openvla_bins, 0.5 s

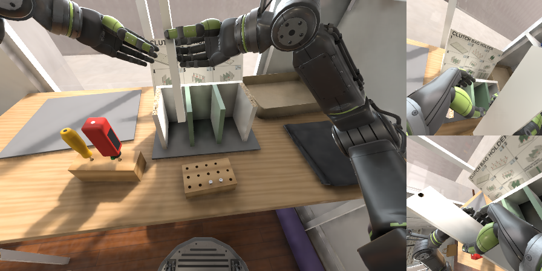R -62 -200 319, -99 13 -6, -10 -32 94, 60, tips 15 3 124, 20 77 126, 4 77 125, -13 77 122, -27 88 110. L -128 -210 366, 90 31 32, 16 45 -88, 70, tips 15 -4 125, 21 -89 126, 4 -89 125, -12 -90 122, -28 -92 108. Base. Head 0 47. Camera 454, 0 -68 -73

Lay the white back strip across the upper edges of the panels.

130 128 128 128 128 128 120 128 128 128 128 128 128 128 128 128 128 128 128 128 128 128 129 128 128 128 128 128 185 128 128 128 128 128 128 128 128 128 128 128 128 128 128 128 124 62 140 128 128
